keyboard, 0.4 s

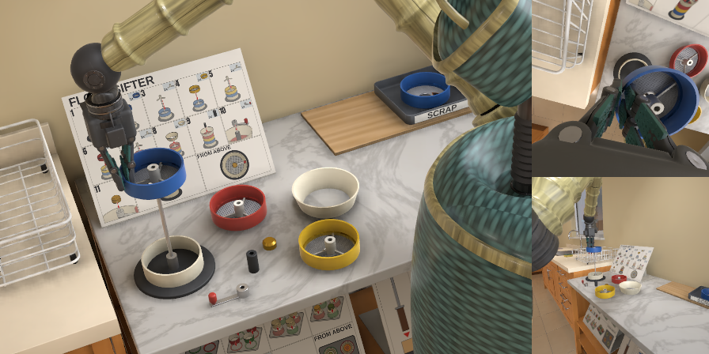R -373 939 1350, -1 100 1, 93 0 38, 8. Camera 1208, -6 58 81, 99 11 0

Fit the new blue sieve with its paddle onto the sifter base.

> a3 f12 s1 x8
